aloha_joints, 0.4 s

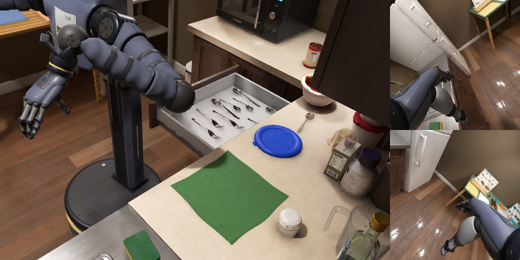R joints 84 34 -67 100 -124 92 -122, 599 -125 1166, 0 0 -100, 100 0 0, 96, tips 15 -12 123, 21 106 124, 4 106 125, -13 107 122, -28 104 102. L joints 27 74 3 131 73 -95 38, 426 349 1174, 0 0 -100, -100 0 0, 96, tips 15 12 123, 21 -106 124, 4 -106 125, -13 -107 122, -28 -104 102. Torso joints 775. Base. Camera 747 1062 1741, -62 -46 -63, -64 77 7
[0.466, 1.284, 0.045, 2.286, 1.268, -1.651, 0.671, 1.00, 0.015, 0.012, 0.123, 0.021, -0.106, 0.124, 0.004, -0.106, 0.125, -0.013, -0.107, 0.122, -0.028, -0.104, 0.102, 1.471, 0.597, -1.169, 1.752, -2.168, 1.610, -2.124, 1.00, 0.015, -0.012, 0.123, 0.021, 0.106, 0.124, 0.004, 0.106, 0.125, -0.013, 0.107, 0.122, -0.028, 0.104, 0.102, 0.775, 0.000, 0.000, 0.000]

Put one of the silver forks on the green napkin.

[0.452, 1.286, 0.060, 2.289, 1.269, -1.649, 0.671, 1.00, 0.015, 0.012, 0.123, 0.021, -0.106, 0.124, 0.004, -0.106, 0.125, -0.013, -0.107, 0.122, -0.028, -0.104, 0.102, 1.472, 0.595, -1.169, 1.756, -2.170, 1.613, -2.120, 1.00, 0.015, -0.012, 0.123, 0.021, 0.106, 0.124, 0.004, 0.106, 0.125, -0.013, 0.107, 0.122, -0.028, 0.104, 0.102, 0.775, -0.001, 0.000, 0.070]
